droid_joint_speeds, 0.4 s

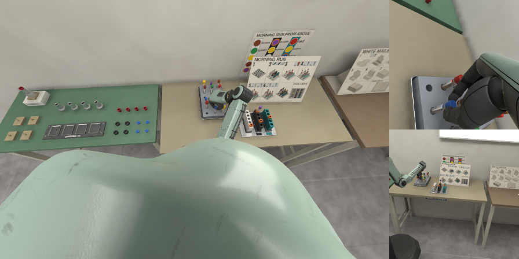R joints -2 17 97 34 -94 -71, 610 131 108, 18 -3 -98, 21 98 0, 3, tips 19 40 149, 21 71 150, 8 53 85, -13 49 75. Torso joints 745. Base. Camera 86 27 853, 39 19 -90, 44 -90 0

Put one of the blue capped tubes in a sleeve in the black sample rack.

[0.03, 0.17, 0.29, 0.03, -0.39, 0.26, 1.00, 0.000, 0.000, 0.000, 0.000, 0.000, 0.000, 0.000, 0.000, 0.000, 0.000, 0.000, 0.000, 0.000, 0.000, 0.000, 0.000]
